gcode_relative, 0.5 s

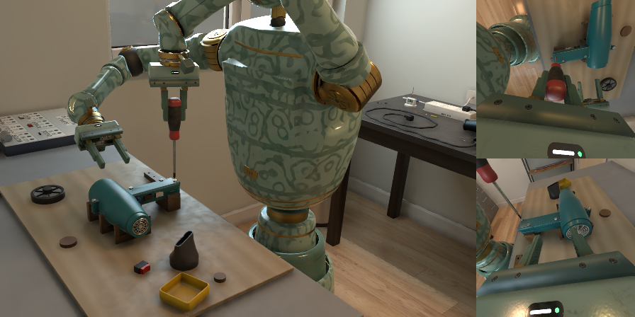R 472 -158 120, 0 91 -42, 100 1 1, 56. L 366 -40 252, 0 0 -100, 91 -41 0, 29. Base. Camera 926 902 586, -58 -72 -37, -79 61 4

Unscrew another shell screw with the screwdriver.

T2 G91 G1 X0.0 Y1.4 Z-0.6 A0.3 B-0.1 C-59.6 S1.2
